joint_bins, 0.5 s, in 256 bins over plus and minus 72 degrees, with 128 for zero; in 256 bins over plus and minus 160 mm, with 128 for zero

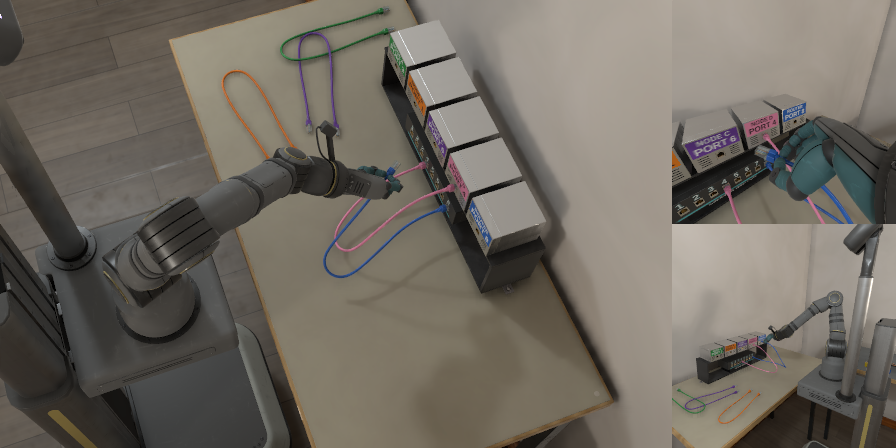R joints 68 24 86 135 61 -43 0, 515 56 1007, 63 40 -67, 56 -83 3, 0, tips 15 32 91, 16 47 92, 6 37 53. Torso joints 548. Base. Camera 133 -627 2351, 17 42 -89, 94 -35 2

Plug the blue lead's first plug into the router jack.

116 145 99 116 115 108 140 0 128 128 128 128 128 128 128 128 128 128 128 128 128
